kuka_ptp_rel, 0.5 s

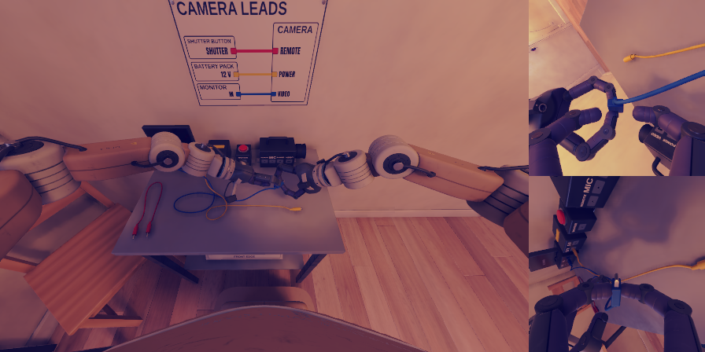R joints 68 36 -76 108 -46 -20 -87, 447 -48 113, 35 63 -69, -49 -50 -71, 5, tips 0 -12 129, 0 10 131. L joints 79 26 -97 90 -25 11 35, 437 -31 123, 8 -83 -55, 50 51 -70, 34, tips 0 26 130, 0 -25 131. Torso joints 429. Base. Head 0 50. Camera 106 0 564, 64 0 -77, 0 -100 0

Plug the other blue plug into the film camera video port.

R: GRIP(0.0)
L: PTP_REL {A1 -1.08, A2 -3.79, A3 -0.24, A4 -2.74, A5 0.26, A6 -2.07, A7 -0.22}
L: GRIP(33.8)
